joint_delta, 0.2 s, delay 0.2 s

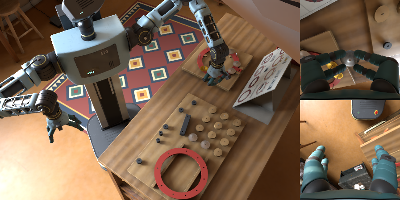R joints 89 72 -69 133 103 -104 -28, 356 -240 215, 0 0 -100, 0 100 0, 112, tips 19 -66 131, 19 66 131, -19 66 131, -19 -66 131. L joints 20 121 -50 112 110 -55 98, 319 525 85, 1 1 -100, 19 -98 -1, 15, tips 19 15 109, 19 -16 109, -19 -16 109, -19 15 109. Torso joints 638. Base. Camera 1077 -71 1248, -56 17 -81, 39 92 -7

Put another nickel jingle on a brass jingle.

R500499500499499500500500t500500500r500500500 L575573288489560587329496t500498499i500502499m500503498r500497499 B500500500
